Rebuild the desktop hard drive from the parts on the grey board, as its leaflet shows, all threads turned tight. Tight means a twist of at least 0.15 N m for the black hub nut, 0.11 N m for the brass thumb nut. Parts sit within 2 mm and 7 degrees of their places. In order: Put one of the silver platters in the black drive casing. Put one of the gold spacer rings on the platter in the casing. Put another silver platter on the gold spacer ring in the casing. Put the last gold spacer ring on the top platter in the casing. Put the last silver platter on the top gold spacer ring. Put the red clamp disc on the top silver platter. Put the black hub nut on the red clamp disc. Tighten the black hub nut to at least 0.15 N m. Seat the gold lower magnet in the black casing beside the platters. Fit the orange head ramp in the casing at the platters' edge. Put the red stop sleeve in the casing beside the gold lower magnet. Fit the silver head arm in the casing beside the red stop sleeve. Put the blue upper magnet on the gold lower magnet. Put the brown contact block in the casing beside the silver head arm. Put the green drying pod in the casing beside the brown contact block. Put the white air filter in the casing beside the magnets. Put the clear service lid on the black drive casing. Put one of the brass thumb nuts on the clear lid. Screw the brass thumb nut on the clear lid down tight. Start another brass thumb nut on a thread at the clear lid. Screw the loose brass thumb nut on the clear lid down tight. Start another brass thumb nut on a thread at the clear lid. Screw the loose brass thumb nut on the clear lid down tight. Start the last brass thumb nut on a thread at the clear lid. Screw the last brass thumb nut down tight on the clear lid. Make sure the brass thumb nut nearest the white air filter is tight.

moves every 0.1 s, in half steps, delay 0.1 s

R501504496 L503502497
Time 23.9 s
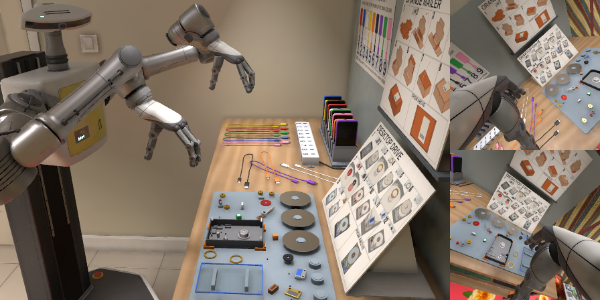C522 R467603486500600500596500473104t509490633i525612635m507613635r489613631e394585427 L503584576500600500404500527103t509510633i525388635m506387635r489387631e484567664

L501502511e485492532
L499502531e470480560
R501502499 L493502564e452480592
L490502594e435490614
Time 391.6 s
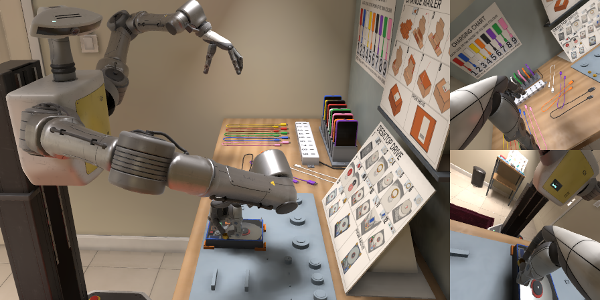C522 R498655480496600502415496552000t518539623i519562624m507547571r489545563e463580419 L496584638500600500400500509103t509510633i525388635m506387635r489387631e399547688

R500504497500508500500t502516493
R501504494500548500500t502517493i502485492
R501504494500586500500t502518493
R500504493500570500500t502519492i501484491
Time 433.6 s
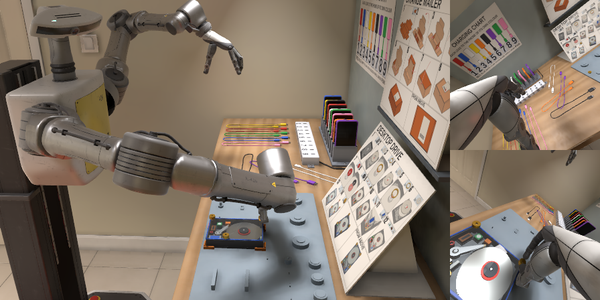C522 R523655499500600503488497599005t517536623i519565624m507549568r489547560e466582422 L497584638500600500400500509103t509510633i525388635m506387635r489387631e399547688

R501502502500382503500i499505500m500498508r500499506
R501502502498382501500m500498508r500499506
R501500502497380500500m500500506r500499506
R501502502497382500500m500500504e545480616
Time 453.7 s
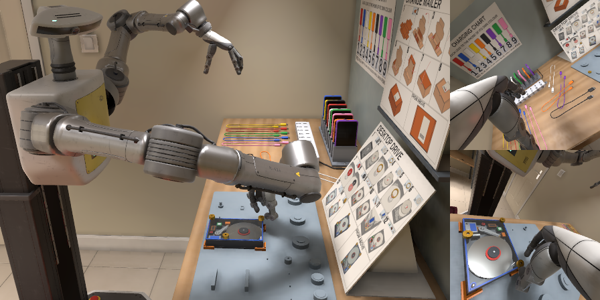C522 R523653501497600503440496580013t516530622i518572624m507547579r489543571e476582436 L496584638500600500400500509103t509510633i525388635m506387635r489387631e399546688

R512500533500404500500
R513502538500392500500
R513502538498390501500
R510502537497388500500
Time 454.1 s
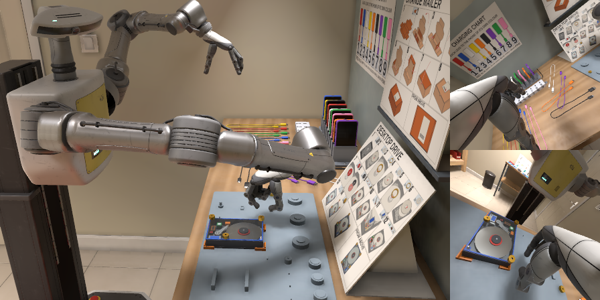C522 R525652506497600503408496539013t516530622i518572624m507547580r489543571e485584457 L497584638500600500400500509103t509510633i525388635m506387635r489387631e399546688

R510502537497388500500e515470624
R512502536497388500500e506462608
R513502538499388498500e501456592
R512504536499388498500e497452572
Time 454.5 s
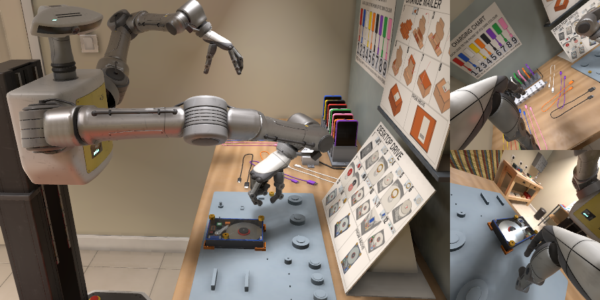C522 R527652514496600499411496454013t516530622i518572624m507547580r489543571e489579479 L497584638500600500400500509103t509510633i525388635m506387635r489387631e399546688

R512502536499388498500e492444556
R511502534499388498500e491442544
R512502536499388498500
R512502536500388500500
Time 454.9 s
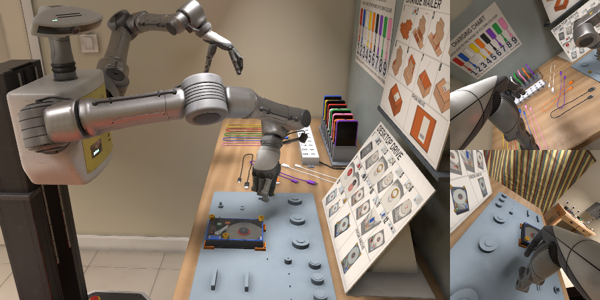C522 R529653521498600497461497408013t516530622i518572624m507547580r489543571e488569488 L497584638500600500400500509103t509510633i525388635m506387635r489387631e399546688

R512502536502388499500
R511502534502388499500
R511502534502388499500
R512502536503388500500
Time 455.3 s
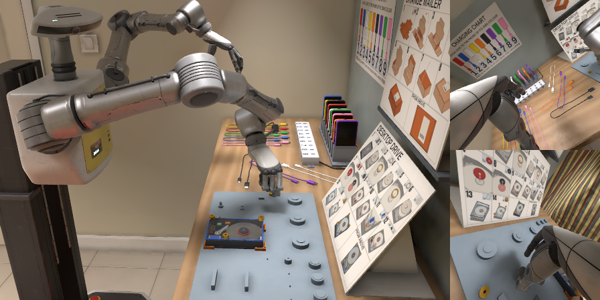C522 R532653529501600497547497412013t516530622i518572624m507547580r489543571e486558487 L497584639500600500400500509103t509510633i525388635m506387635r489387631e399546688

R512502536503388500500
R511506534503388500500e492480456
R511510534503390500500e494492452
R511514532503394500500e497506452
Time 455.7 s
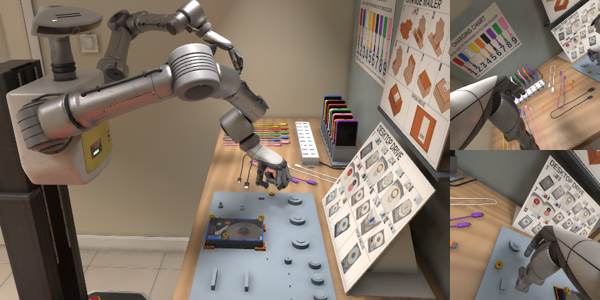C522 R534653537502600498596498471013t516530622i518572624m507547580r489543571e484553478 L497584638500600500400500509103t509510633i525388635m506387635r489387631e399546688

R510514527503406500500
R509512518504432499500
R507510512504458499500
hold
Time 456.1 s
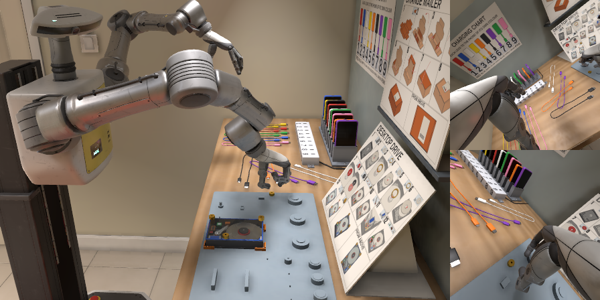C522 R536655543502600499594499533013t516530622i518572624m507547580r489543571e483555468 L497584638500600500400500509103t509510633i525388635m506387635r489387631e399546688

R503504500503494500500
hold
hold
hold
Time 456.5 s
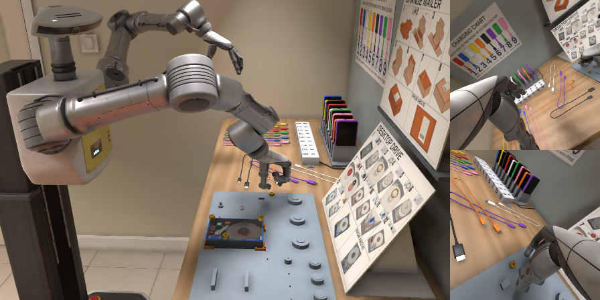C522 R536656544502600501591498541013t516530622i518572624m507547580r489543571e483556467 L497584639500600500400500509103t509510633i525388635m506387635r489387631e399546688

hold
hold
R500506500t500501500i500498499
R497512502t500504499i501495498m500500499r500500499
R495518506t500501500i500499500m500501500r500501500
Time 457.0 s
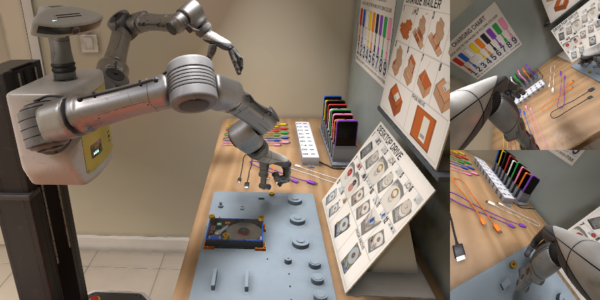C522 R536656544502600501591498541012t516530622i518571623m507547580r489543571e483556467 L497584638500600500400500509103t509510633i525388635m506387635r489387631e399546688

R494522509t500504499i500496499m500500499r500500499
R496526508t500499501i500501501m500500501r500500501
R498526504
R500522500
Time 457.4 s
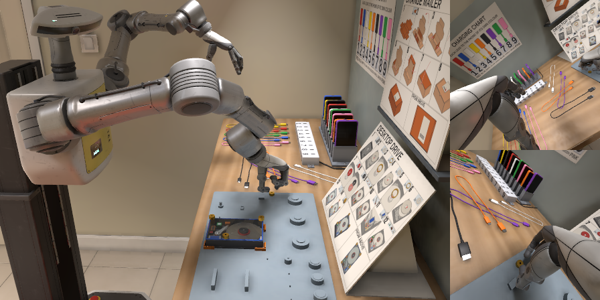C522 R534660546502600501591498541009t517533622i518569623m507547580r489543571e484559469 L497584639500600500400500509103t509510633i525388635m506387635r489387631e399546688

R502516499t500499500
hold
hold
hold
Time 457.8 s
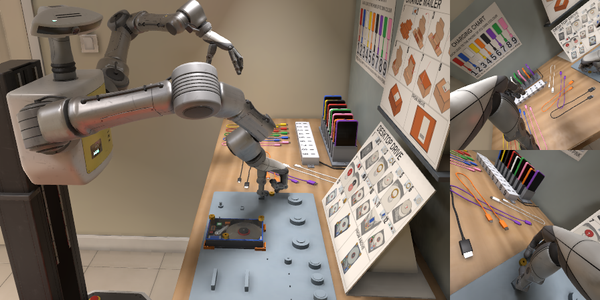C522 R534663546502600501591498541011t517531622i518570624m507547580r489544572e485561469 L497584638500600500400500509103t509510633i525388635m506387635r489387631e399546688

Rt501504500i500497500
Rt501505500i500495500
hold
Rt501505500i501495500
Rt501505500i501495500
Rt501505500i501495500
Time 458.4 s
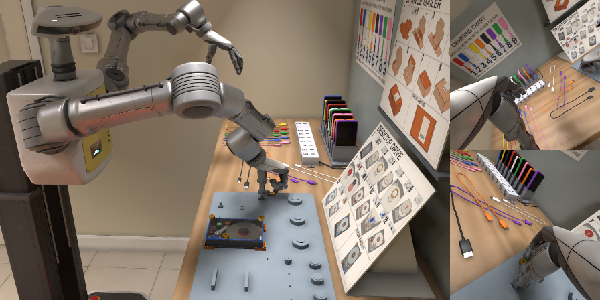C522 R534663546502600501591498541004t517536622i518566624m507547580r489544572e485561469 L497584638500600500400500509103t509510633i525388635m506387635r489387631e399546688

Rt500502499i500498499
Rt500505498i500495497m500500498r500500498
Rm500500497r500500497
R502498499t501506498i501494498m500500496r500500497
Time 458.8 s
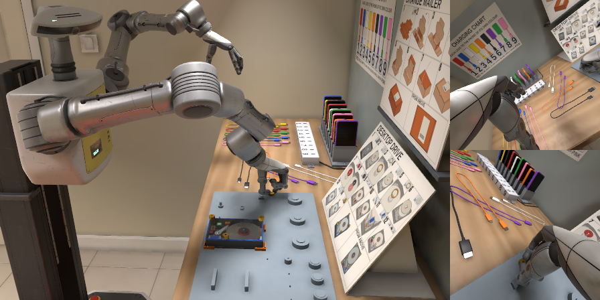C522 R534662546502600501591498541001t518538622i519563624m507547580r489544571e485561469 L496584638500600500400500509103t509510633i525388635m506387635r489387631e399546688

R500488493m500500497r500500497
R499474486m500500497
R496464465t501507498i501494497r500501498
R490456440500498500500t501508498i501493497m500500498r500501498
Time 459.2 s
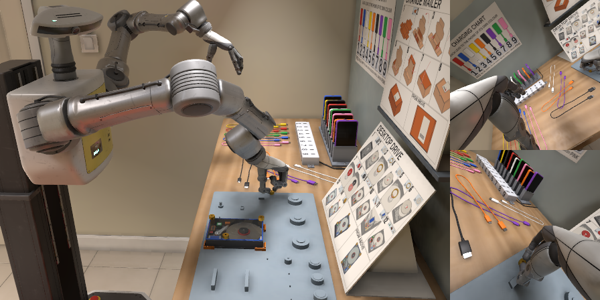C522 R534661546502600501591498541000t518538622i519563624m507547576r489544568e484559468 L497584639500600500400500509103t509510633i525388635m506387635r489387631e399546688

R486458415500496500500t501509497i501492496m500501498r500501498e469452438
R483470398501496502500t501509497i502491496m500501497r500501497e463458428
R480488387500496503500t501510496i502490495
R478498381500496503500t501511496i502489495m500500498r500501498
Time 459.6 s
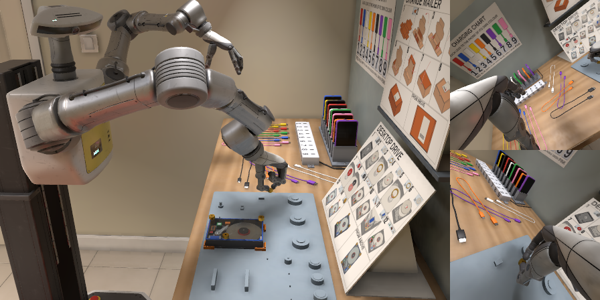C522 R532652533503600501590497543000t518539623i519563624m507548573r489545565e478550454 L497584638500600500400500509103t509510633i525388635m506387635r489387631e399546688

R479502378500496503500t501511496i502488494m500500498r500501498
R479504378501496502500t501512495m500500498
R479504378500496500500t501512495i502487493m500501498r500500498e443484428
R479504378498496501500t501512495m500501498r500500498e440488430
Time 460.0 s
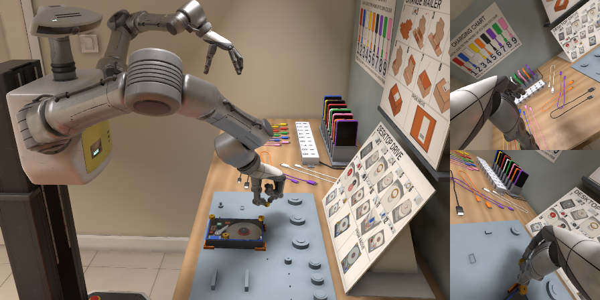C522 R526650506502600501589497546000t518539623i520563625m507548570r489546562e467548434 L497584638500600500400500509103t509510633i525388635m506387635r489387631e399546688

R481504384500496503500t501512495e436510421
R484510395500496503500t501512495e438526421
R489512418501496502500t501512495e452524443
R494514449t501510496i502489494
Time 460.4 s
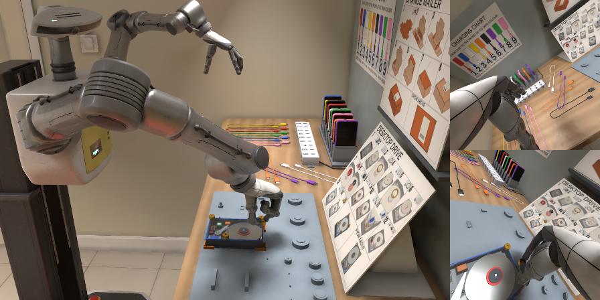C522 R522651483502600501588498548001t518539622i519563625m507549568r489546560e454551417 L496584638500600500400500509103t509510633i525388635m506387635r489387631e399546688

R499512476t500507498i501492496m500500499
Rt500505498i501493496
Rm500499500
R504502495t500506498r500500501
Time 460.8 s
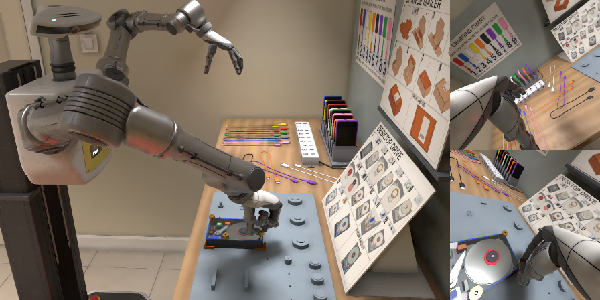C522 R520652477502600501587498549001t518539623i519563624m507549568r489546560e450554412 L497584638500600500400500509103t509510633i525388635m506387635r489387631e399546688

Rt500506498i501494497
hold
hold
hold
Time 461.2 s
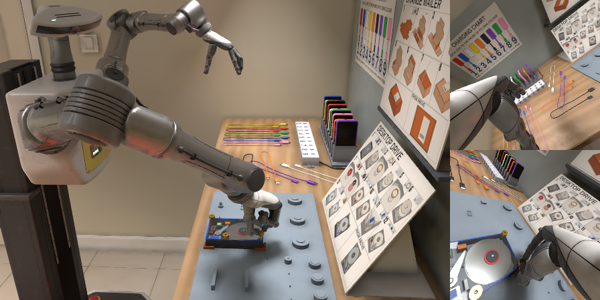C522 R520652477502600501587498549001t518538623i519563624m507548568r489546561e449554412 L497584638500600500400500509103t509510633i525388635m506387635r489387631e399546688

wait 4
R505502496
hold
hold
R504502495
hold
hold
R505506496
R506512498e506502505
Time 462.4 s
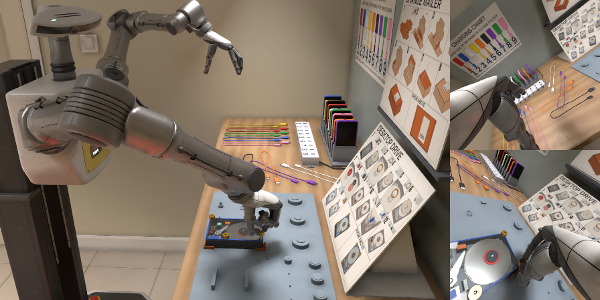C522 R521652477502600501587498549001t518538623i519563624m507548568r489546561e449554412 L497584638500600500400500509103t509510633i525388635m506387635r489387631e399546688

R506514498e507508502
R505514496e506508501
Rt500507497e505500504
Rt500508497r500500499
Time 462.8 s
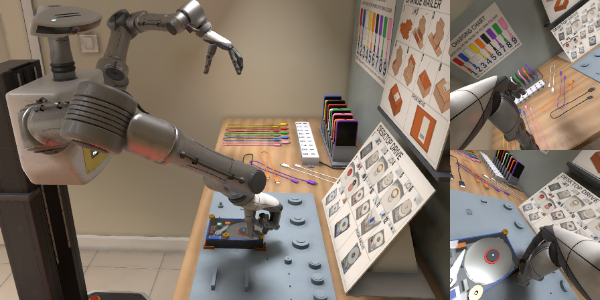C522 R521654477502600501587498549001t518538623i519562624m507548568r489546561e450557412 L497584638500600500400500509103t509510633i525388635m506387635r489387631e399546688

R503504498t500509497i501493497m500501500
Rt500508498i501494498
Rt500509497i501493497
R502504496500502500500t501510496i502492496
R500506497500518500500t501511496i502491496e509482516
